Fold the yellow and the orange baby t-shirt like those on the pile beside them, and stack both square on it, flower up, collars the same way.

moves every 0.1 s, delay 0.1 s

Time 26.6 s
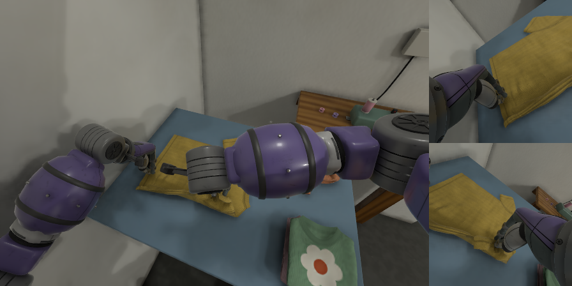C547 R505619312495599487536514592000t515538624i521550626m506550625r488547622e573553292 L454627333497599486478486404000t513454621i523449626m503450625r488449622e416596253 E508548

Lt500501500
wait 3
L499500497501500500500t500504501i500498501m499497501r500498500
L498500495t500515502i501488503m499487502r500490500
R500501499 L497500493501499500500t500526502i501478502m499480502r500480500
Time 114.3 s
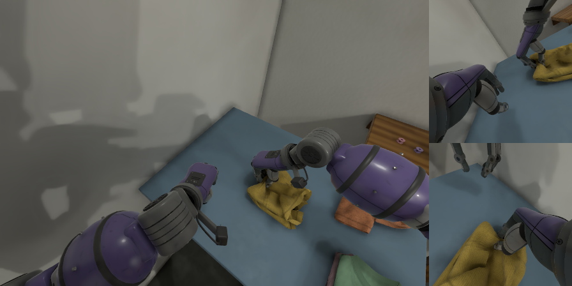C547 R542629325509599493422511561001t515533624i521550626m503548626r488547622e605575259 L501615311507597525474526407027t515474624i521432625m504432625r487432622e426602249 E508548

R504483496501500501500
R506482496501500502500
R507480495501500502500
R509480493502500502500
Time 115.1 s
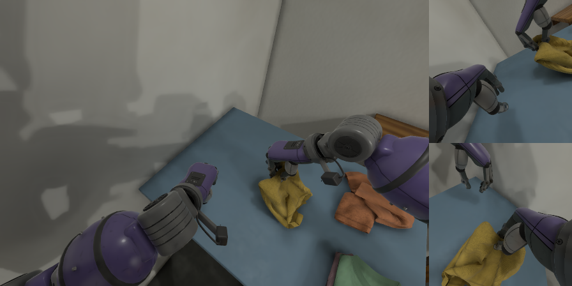C547 R548612320503600498421503562001t515533624i521551626m503548626r488547622e615567251 L501615311507597525474526407027t515474624i521432625m504432625r487432622e426602249 E508548

R510479492502500503500
R510479492503500504500
R509479493503500504500
R508480494503500504500
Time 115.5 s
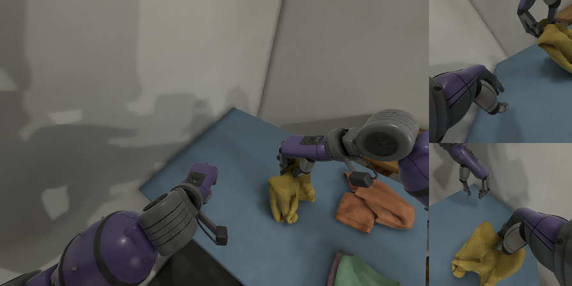C547 R552603317498600503421496562001t515534624i521551626m503548626r488547622e620562245 L501615311507597525474526407027t515474624i521432625m504432625r487432622e426602249 E508548

R506481495502501504500
R504482497503501504500
R503482498503501504500
R503483498503501504500e506489492
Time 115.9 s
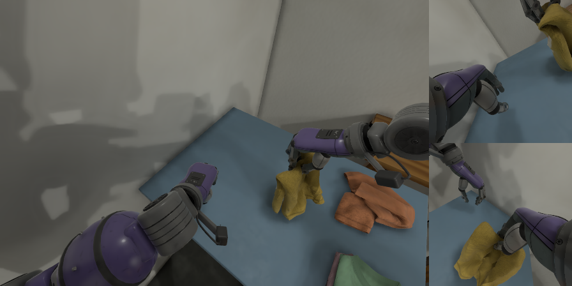C547 R554595316492599507423490562001t515534624i521551626m503549626r488547622e623558241 L501615311507597525474526407027t515474624i521432625m504432625r487432622e426602249 E508548

R502484498502501503500e506489493
R501486499502502503500
R500488500502501503500
R501490500502501502500
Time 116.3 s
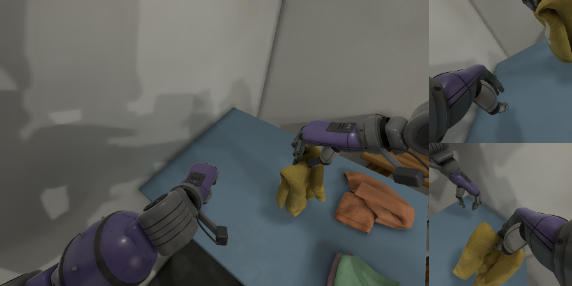C547 R554589315488599510424484563001t515534624i521551626m503549626r488547622e625554239 L501615311507597525474526407027t515474624i521432625m504432625r487432622e426602249 E508548

hold
R500498500
hold
hold
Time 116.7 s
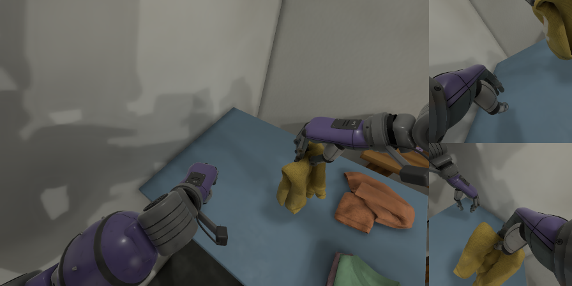C547 R554588315487599511425483564001t515534624i521551626m503549626r488547622e625554238 L501615311507597525474526407027t515474624i521432625m504432625r487432622e426602249 E508548

hold
hold
hold
hold
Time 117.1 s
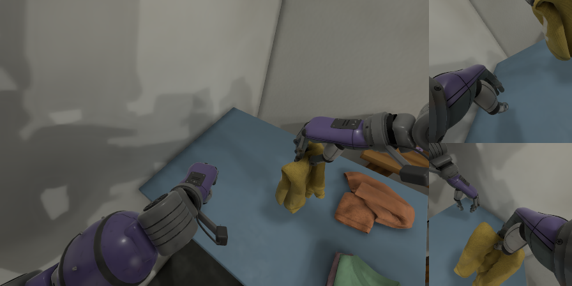C547 R554588315487599511425483564001t515534624i521551626m503549626r488547622e625554238 L501615311507597525474526407027t515474624i521432625m504432625r487432622e426602249 E508548

R500501497499503500500
R499501493499506499500
R499501490498508498500
R499501488498510498500
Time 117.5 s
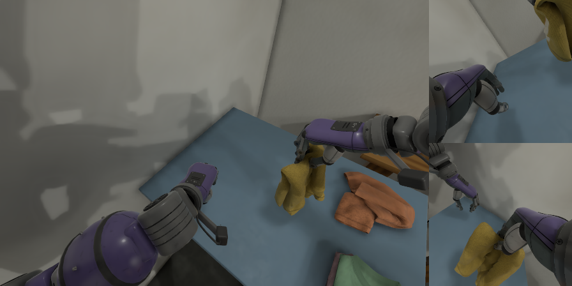C547 R554588313489599510429485569001t515534624i521551626m503549626r488547622e626553237 L501615311507597525474526407027t515474624i521432625m504432625r487432622e426602249 E508548

R499502488497511498500
R499502488497511497500
R499501490497510497500
R499501492498507498500
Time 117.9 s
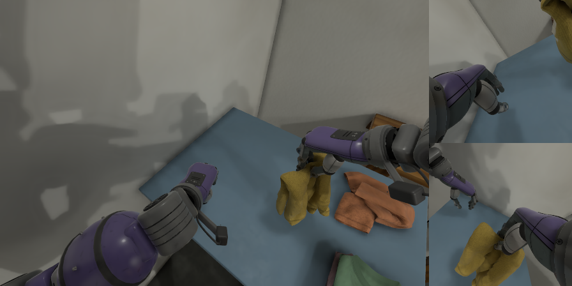C547 R554589308494600508440490580001t515534624i521551626m503549626r488547622e626552235 L501615311507597525474526407027t515474624i521432625m504432625r487432622e426602249 E508548

R499501495499504499500
hold
hold
hold
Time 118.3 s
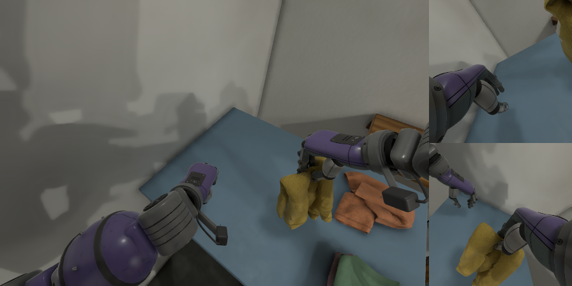C547 R554589307495600507443492582001t515534624i521551626m503549626r488547622e626552235 L501615311507597525474526407027t515474624i521432625m504432625r487432622e426602249 E508548

hold
R500499501 B500500499
R499500502 L499500501500499500500 B499500498
R498500504500499500500 L497500502 B498500496
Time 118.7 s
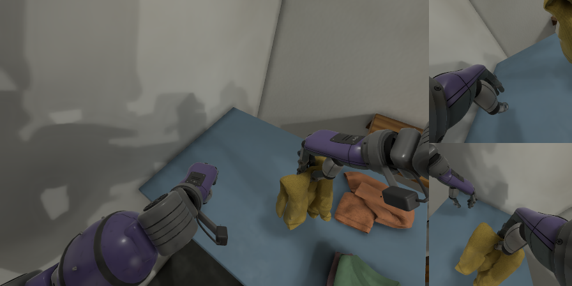C547 R553589307495600507443492582001t515534624i521551626m503549626r488547622e626553235 L501615311507597525475526407027t515474624i521432625m504432625r487432622e426602249 E508548

R497500505 L496500503500499500500 B497500494
R496499506500499500500 L495500504500498500500 B496500493
R494500507500498500500 L495500505 B495501491
R494500509500498500500 L494500505500498500500 B494501489
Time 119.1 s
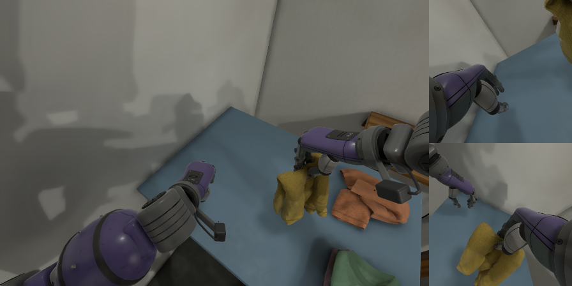C547 R552589310495600507441492581001t515534624i521551626m503549626r488547622e625555239 L499615313506597525477526406027t515474624i521432625m504432625r487432622e425602249 E508548

R492500511500498500500 L492500506500497500500 B494501487
R491499512500497500500 L491500506500497500500 B493500486
R491500513500497500500 L491500507500497500500 B492500485
R490500513500497500500 L490500507500497500500 B491501484
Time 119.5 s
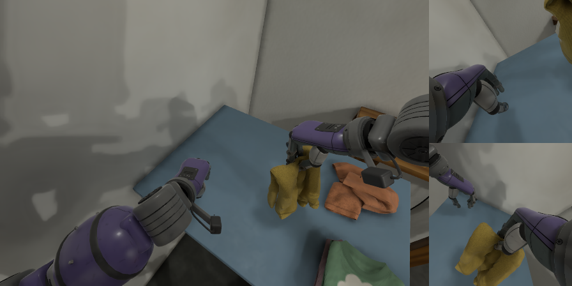C547 R548589314495600506438492578001t515534624i521551626m503549626r488547622e622558245 L496615315505597525481525405027t515474624i521432625m504432625r487432622e424601249 E508548

R489500514501496500500 L489500508501496500500 B491501482
R487500515501496500500 L487500509501496500500 B490501480
R487500517500496500500 L487500509500496500500 B490501480
R487500517500496500500 L486500509500496500500 B489501479
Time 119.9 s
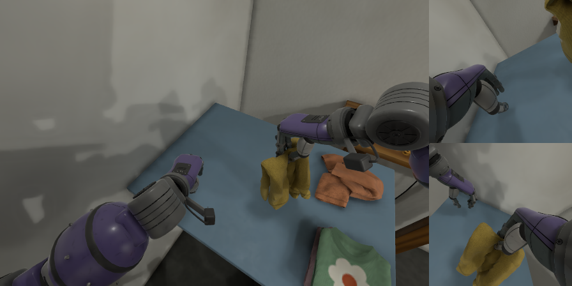C547 R543589321494600506434491574001t515534624i521551626m503549626r488547622e617561253 L491615319504597526486526404027t515474624i521432625m504432625r487432622e422600249 E508548

R485500517500496500500 L485500509500495500500 B488501478
R484500518500495500500 L485500509500495500500e493496503 B488501476
R483499518500495500500 L485500509500495500500 B488501475
R483499518500495500500 L484500509500495500500 B488501476
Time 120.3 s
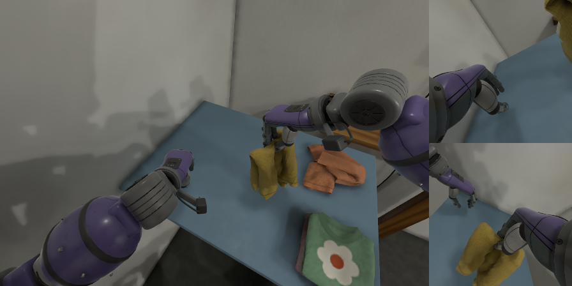C547 R537589328494600506429492570001t515534624i521551626m503549626r488547622e611563261 L485615323502597526492526404027t515474624i521432625m504432625r487432622e419598250 E508548

R482500519501495500500 L483500510500495500500 B487501475
R481500518501495500500 L483500508500495500500 B487502475
R481500517500495500500 L483500508500495500500 B487502475
R480500518500495500500 L482500508500495500500 B486501474
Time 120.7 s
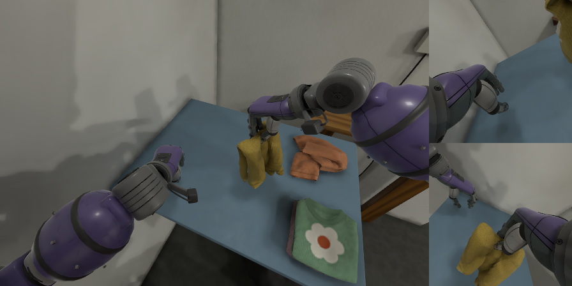C547 R529589336494600506424492564001t515534624i521551626m503549626r488547622e603564270 L477615326500597526500526403027t515474624i521432625m504432625r487432622e417597250 E508548

R481500517500496500500 L482500508500495500500 B487501474
R481499516501496500500 L483500507500495500500 B487501475
R481500516500495500500e482495517 L483500507500495500500 B487501475
R480500516500495500500 L482500507500495500500 B487501475
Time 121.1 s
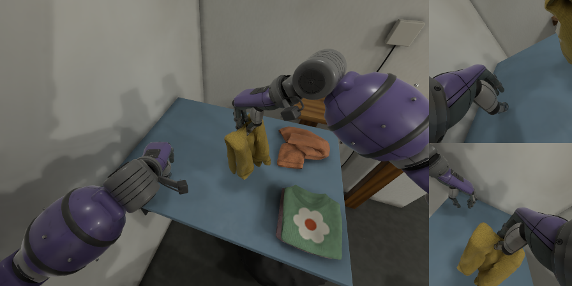C547 R521589343493600505419492559001t515534624i521551626m503549626r488547622e595563277 L470615329499597526507526404027t515474624i521432625m504432625r487432622e414595249 E508548

R481500515500495500500 L483500506500495500500 B488502476
R480500514501495500500 L483500506500495500500e492494500 B488502477
R481500513501496500500 L484500506500496500500 B488501478
R482499512500496501500 L484500505500496500500 B489501478
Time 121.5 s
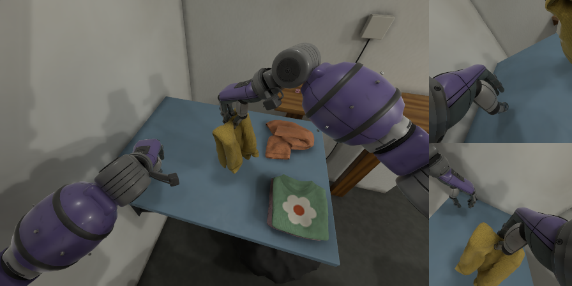C547 R513589348493600505415492553001t515534624i521551626m503549626r488547622e587561283 L463615332497597525513526404027t515474624i521432625m504432625r487432622e411593248 E508548

R483500511500496501500 L486500504500496500500 B489501479
R483500511500496500500 L486500504500496500500 B490501480
R484500510500497500500 L486500504500496500500 B491501482
R485499509500497500500 L487500503500496501500 B491501483
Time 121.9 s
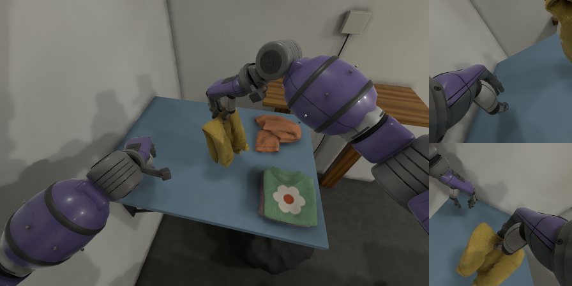C547 R506589353492600504413491548001t515534624i521551626m503549626r488547622e579560288 L457615334496597525519526405027t515474624i521432625m504432625r487432622e409592248 E508548

R486501509500497500500 L488500503500497501500 B492500484
R488500507501497500500 L490500502500497500500 B493500486
R490500506501498500500 L491500502 B493500487
R490500506500498500500 L492500502500498500500 B494501488
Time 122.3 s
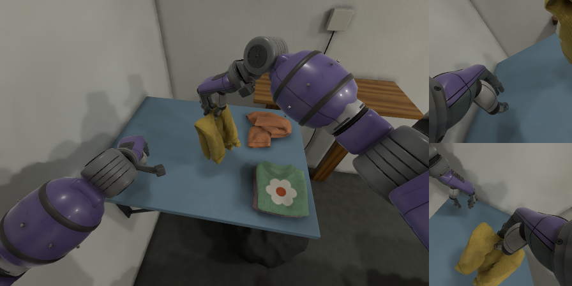C547 R500589356492600504411491544001t515534624i521551626m503549626r488547622e572559290 L452615335494597525523525406027t515474624i521432625m504432625r487432622e408591247 E508548

R491500504 L493500501500498500500 B495501490
R493500504500499500500 L494500501500498500500 B496501492
R495500503500499500500 L495500501 B497500494
R496500502500499500500 L497500501501499500500 B498500496
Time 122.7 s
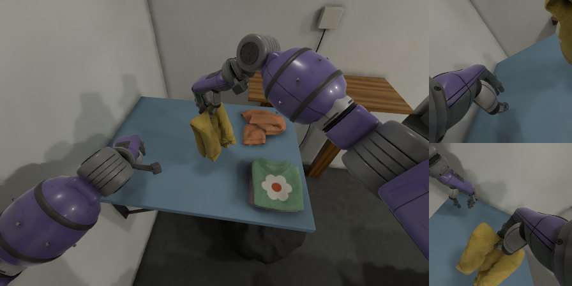C547 R497589358492600504410491543001t515534624i521551626m503549626r488547622e569558291 L450615335493597525525526407027t515474624i521432625m504432625r487432622e407591247 E508548

hold
B499500499
hold
R500499500
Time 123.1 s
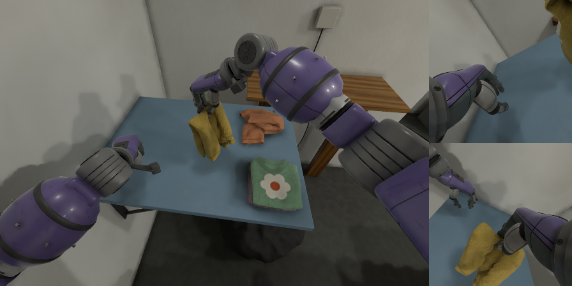C547 R497589358492600504410491542001t515534624i521551626m503549626r488547622e568558292 L449615335493596525525526407027t515474624i521432625m504432625r487432622e407591246 E508548

hold
hold
hold
hold
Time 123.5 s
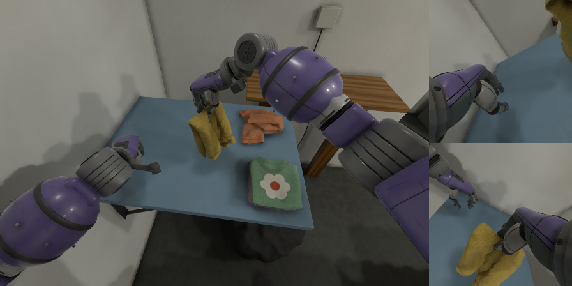C547 R497589358492600504410491542001t515534624i521551626m503549626r488547622e568557292 L449615335493596525525526407027t515474624i521432625m504432625r487432622e407591246 E508548

hold
hold
hold
hold
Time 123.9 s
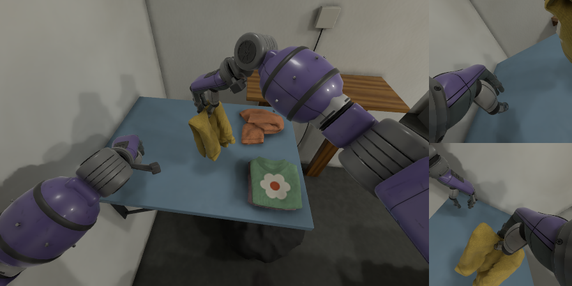C547 R496589358492600504410491542001t515534624i521551626m503549626r488547622e568557292 L449615335493596525525526407027t515474624i521432625m504432625r487432622e407591246 E508548

hold
hold
hold
hold
